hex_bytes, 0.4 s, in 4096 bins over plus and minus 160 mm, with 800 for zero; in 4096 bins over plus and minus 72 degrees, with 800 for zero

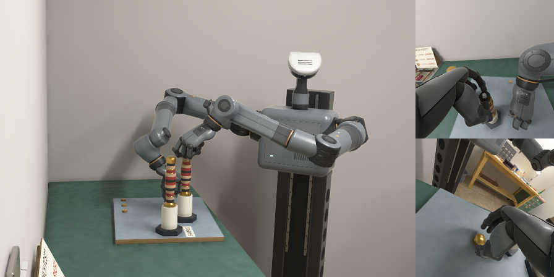R -99 593 1950, 0 100 0, 99 0 -12, 40, tips 17 19 123, 26 75 125, 6 75 125, -13 40 66. L -55 410 1840, -18 90 39, 77 -11 63, 11, tips 17 -26 108, 26 -64 109, 6 -44 66, -13 -42 59. Camera 648, 1 18 98, 100 -4 0

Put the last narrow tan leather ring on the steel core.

8007FE88280080080094F8008008008008008008008008008008008007FE7FD807800800800E6D80780C80E8067D8817800800800800800800
